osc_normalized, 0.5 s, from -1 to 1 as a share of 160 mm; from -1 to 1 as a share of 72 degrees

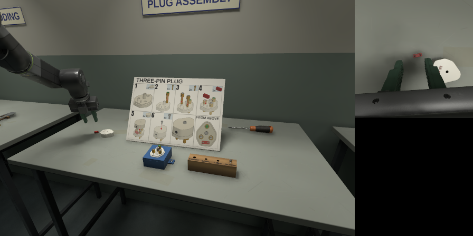R 723 301 82, 30 18 -94, 53 -85 1, 36. Base. Camera 130 -383 417, 86 34 -39, 36 -93 -3

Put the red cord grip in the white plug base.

[0.012, 0.038, -0.194, 0.014, -0.007, 0.073, 0.35, 0.000, 0.000, 0.000]
